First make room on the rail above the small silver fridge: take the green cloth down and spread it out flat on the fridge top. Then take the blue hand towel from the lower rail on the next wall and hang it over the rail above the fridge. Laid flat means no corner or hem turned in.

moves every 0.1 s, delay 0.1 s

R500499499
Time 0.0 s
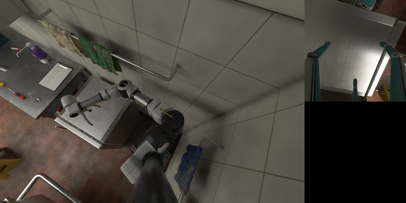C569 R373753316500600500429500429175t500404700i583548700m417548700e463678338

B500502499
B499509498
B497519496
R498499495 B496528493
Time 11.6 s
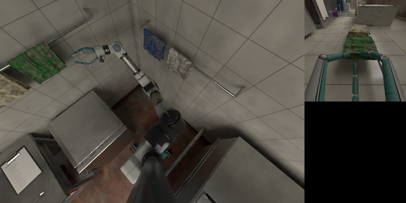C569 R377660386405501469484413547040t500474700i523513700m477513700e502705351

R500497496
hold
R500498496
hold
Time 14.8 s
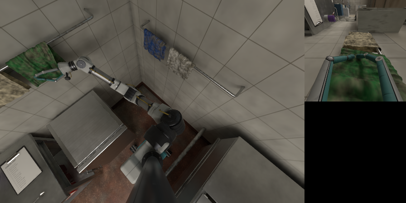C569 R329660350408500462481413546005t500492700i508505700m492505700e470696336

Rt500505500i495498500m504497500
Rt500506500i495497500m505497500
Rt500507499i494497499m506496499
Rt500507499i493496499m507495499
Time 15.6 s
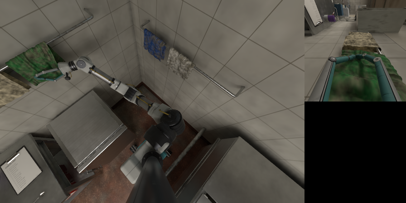C569 R329660350408500462481413546000t500496701i505504701m494505701e470696336

R507491491498500498500i482489492
R520478478494500494500
R531464468490500490500
R534455464487500488500
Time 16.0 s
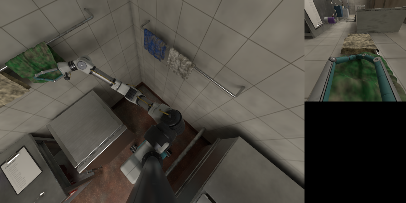C569 R333656346408502462478416550000t500497700i505503701m494506701e471698336

R530448467486501487500
R524443473485501487500
R519438478484502486500
R517436481483502486500
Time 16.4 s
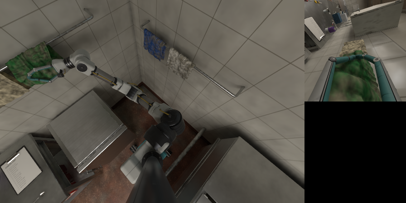C569 R343638336408510462466430564000t500497700i505503701m494506701e472696339

R519436482483503486500
R522438481483504487500
R527442480483507487500
R532447479483510488500
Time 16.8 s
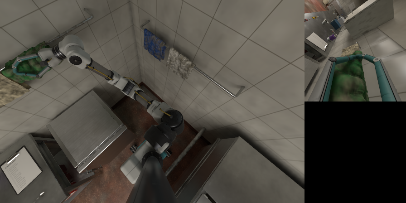C569 R350617331409517463460451578000t500497700i505503701m495507701e467681341

R536454480484513489500
R538462483484514490500
R536476490485515491500
R533492499487516493500
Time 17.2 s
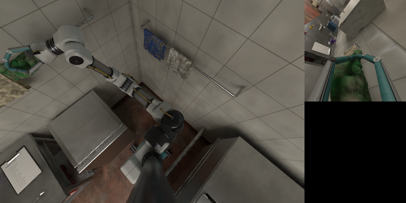C569 R362602326406523473467473591000t500497700i505503701m495507701e464671343

R528511510490517495500
R524528519492518496500
R522541527493519497500
R520548531493520497500
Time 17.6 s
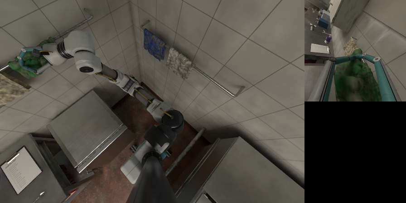C569 R372607331404526490486487598000t500497700i505503701m495507701e467674345

R519551533493520497500
R518551533493520497500
R518551533494520497500
R517551533494520497500
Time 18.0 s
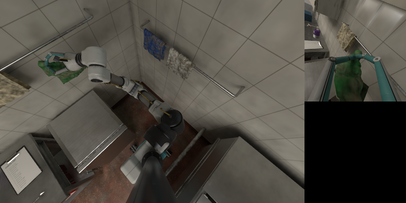C569 R378625345405529511510496599000t500497700i506502701m496507701e474689345

R517551532494520497500
R517552531493520497500
R516553529493520497500
R516553528494519497500
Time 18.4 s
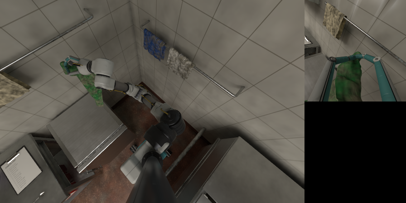C569 R385644358411534531533503594000t500497700i506502701m496507701e482702342

R515555526495518497500
R514557524497515497500e530534487
R513559521498513498500e534535486
R513560519500513498500e537535484
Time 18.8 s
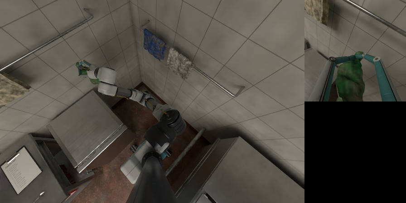C569 R391665369420539546552507585000t500497700i506502701m497508701e490715337

R512562516500512498500e535534480
R511562514500512498500e534532477
R510564512499512499500e532530475
R508564510499512499500e530528474
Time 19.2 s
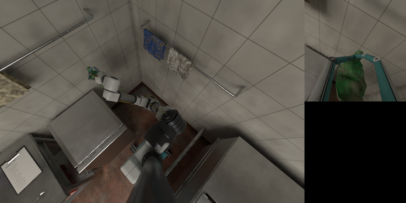C569 R395687376428541556564506577000t500497700i506502701m498508701e502727330

R507565508500510499500e530525474
R506564506e533522476
R505565505e535519478
R504566503500501500500e534517479
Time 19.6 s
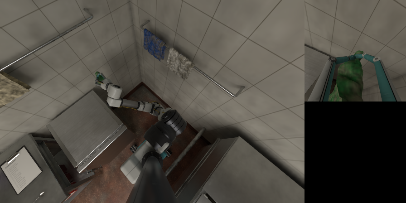C569 R398710380435542563572506570000t500497700i506502701m498508700e512736321

R503567502e531514479
R501567500e527512478
R501567499e523510478
R500567498e519509479
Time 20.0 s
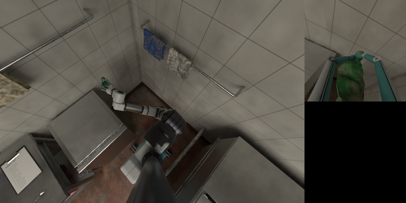C569 R399734382435542564572506569000t500497700i507501701m498508700e523741314

R500567498e515508479
R500567498e510508479
R500554498e506506483
R501532498
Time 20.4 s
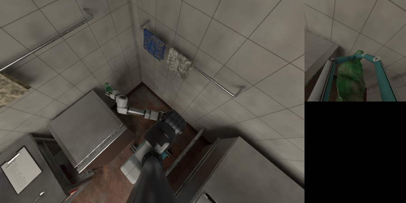C569 R399758382435542564572506569000t500497700i507501701m499508700e528744306

R500512498
R500502498
hold
hold
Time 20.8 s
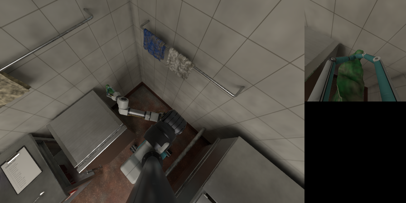C569 R399763381435542564572506569000t500497700i507501701m499508700e529745303

hold
R500498499
R500497500
hold
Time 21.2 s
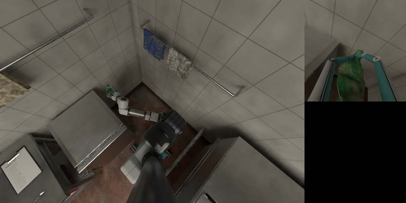C569 R399763381435542564572506569000t500497700i507501701m499507700e529745303

R500498500
hold
hold
hold
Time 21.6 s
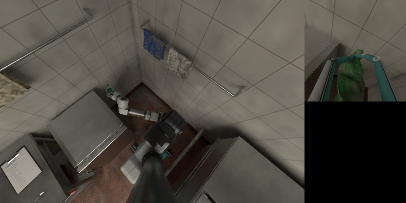C569 R399763382435542564572506569000t500497700i507501701m499507700e529745303

B501504501
B502512504
B502522507
B503531509
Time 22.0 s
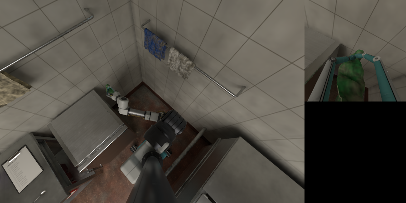C569 R397763380435542564572507569000t500497700i507501701m499507700e527745301

B505539511
B506546514
B506551516
B506556517
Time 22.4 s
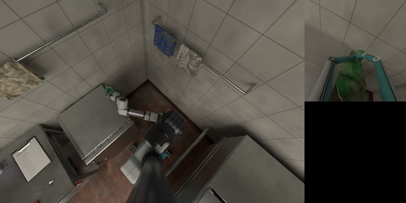C569 R396763379435542564572506569000t500497700i507501701m499507700e528745302

B507560519
B507564520
B507567520
B507568521
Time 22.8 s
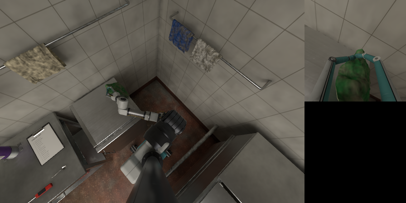C569 R397763380435542564572506569000t500497700i507501701m499507700e530745303

B508568521
B507567521
B507565520
B507561519
